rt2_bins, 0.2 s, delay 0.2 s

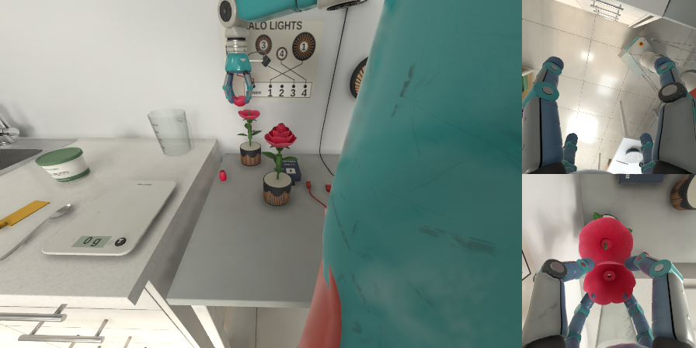R 504 -585 1099, 0 1 -100, 26 96 1, 52, tips 0 -32 123, 34 0 123, 0 34 123, -34 0 123. L 412 214 1366, 0 0 -100, 0 -100 0, 126, tips 0 73 123, 73 0 123, 0 -73 123, -73 0 123. Base. Head -59 34. Camera 121 -76 1221, 42 -71 -57, -86 -51 0

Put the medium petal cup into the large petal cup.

0 128 128 128 128 128 128 178 128 128 128 128 128 128 128 128 128 128 128 128 128 128 128 128 128 128 0 128 128 128 128 128 128 128 128 128 128 128 128 128 128 128 128 128
